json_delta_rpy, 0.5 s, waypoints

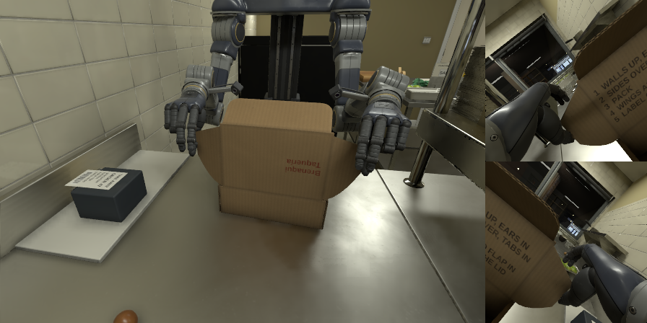R 642 -173 184, 55 6 -83, 82 10 56, 60, tips 8 8 124, 24 84 125, 7 83 125, -10 40 66, -22 39 59. L 670 167 185, 53 -16 -83, -80 23 -56, 60, tips 8 -8 124, 23 -83 125, 7 -83 125, -10 -40 66, -21 -39 60. Base. Camera 1100 17 404, -87 -15 -46, -17 99 0

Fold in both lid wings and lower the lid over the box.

{"right": {"position": {"x": -29.0, "y": 37.1, "z": -1.1}, "rotation": {"roll": 2.6, "pitch": 6.8, "yaw": 9.7}, "grip": 0.60, "thumb": {"thumb_x": 13.4, "thumb_y": 3.7, "thumb_z": 0.8}, "index": {"index_x": 0.7, "index_y": 0.1, "index_z": -0.4}, "middle": {"middle_x": 0.7, "middle_y": 0.4, "middle_z": 0.0}, "ring": {"ring_x": 0.0, "ring_y": 0.2, "ring_z": -0.2}, "little": {"little_x": 0.2, "little_y": 0.0, "little_z": 0.0}}, "left": {"position": {"x": -35.1, "y": -31.6, "z": -1.7}, "rotation": {"roll": -1.0, "pitch": 6.9, "yaw": -9.2}, "grip": 0.59, "thumb": {"thumb_x": 13.0, "thumb_y": -4.2, "thumb_z": 1.1}, "index": {"index_x": 0.4, "index_y": 0.0, "index_z": 0.3}, "middle": {"middle_x": 0.3, "middle_y": 0.1, "middle_z": 0.1}, "ring": {"ring_x": -0.1, "ring_y": 0.0, "ring_z": 0.1}, "little": {"little_x": -0.4, "little_y": 0.0, "little_z": 0.1}}, "base": {"forward": 0.0, "left": -0.1, "turn_left": 0.0}}
